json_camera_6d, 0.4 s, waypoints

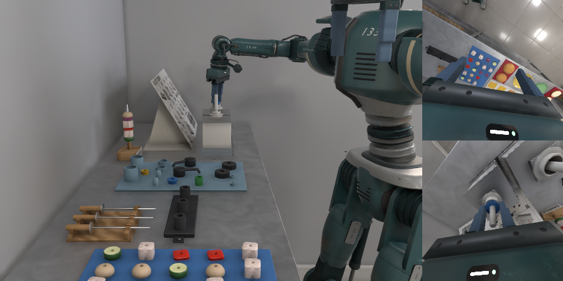R 21 -157 1619, -8 95 32, -43 25 -87, 30. L 234 -142 671, 0 96 27, 28 26 -92, 110. Base. Camera 1341, 0 -96 -27
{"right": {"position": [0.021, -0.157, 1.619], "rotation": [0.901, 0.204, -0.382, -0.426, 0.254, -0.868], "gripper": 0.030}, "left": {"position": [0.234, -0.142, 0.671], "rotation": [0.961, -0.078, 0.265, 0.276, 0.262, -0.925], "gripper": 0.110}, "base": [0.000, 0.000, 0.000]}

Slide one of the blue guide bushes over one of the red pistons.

{"right": {"position": [0.022, -0.155, 1.619], "rotation": [0.905, 0.159, -0.396, -0.425, 0.258, -0.868], "gripper": 0.025}, "left": {"position": [0.234, -0.142, 0.671], "rotation": [0.961, -0.078, 0.265, 0.276, 0.262, -0.925], "gripper": 0.110}, "base": [0.000, 0.000, 0.000]}
